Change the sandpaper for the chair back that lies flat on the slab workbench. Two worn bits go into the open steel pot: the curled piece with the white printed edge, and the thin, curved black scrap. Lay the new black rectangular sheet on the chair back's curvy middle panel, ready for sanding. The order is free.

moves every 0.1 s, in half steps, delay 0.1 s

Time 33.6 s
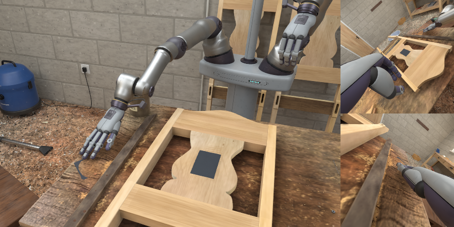C531 R447663451501599487443489418035t561614582i534660604m505671609r478660606 L598583474500600500560500580024t516469637i524429638m505428638r486427634

Rm500494506
hold
Rm500494507
Rm500493508
hold
Rm500493508
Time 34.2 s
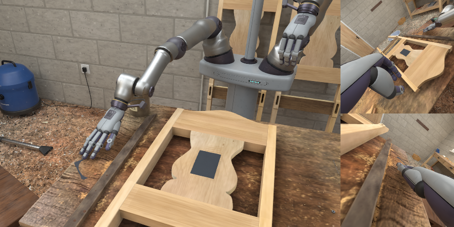C531 R447663451501599486443489418035t561614582i534660604m506671609r478660606 L598583474500600500560500580024t516469637i524429638m505428638r486427634

Rm500493508
Rr500499502
Rm500492509
Rr500499501
hold
Rr501500500
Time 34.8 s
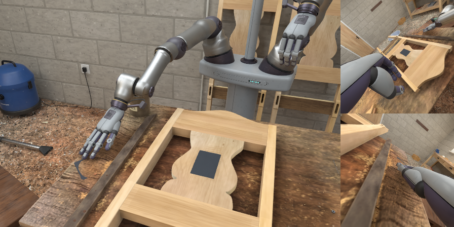C531 R447663451500599486443488419034t561614582i534660604m505670611r478659608 L598583474500600500560500580024t516469637i524429638m505428638r486427634

hold
hold
Rr500500499
Rr500501499
hold
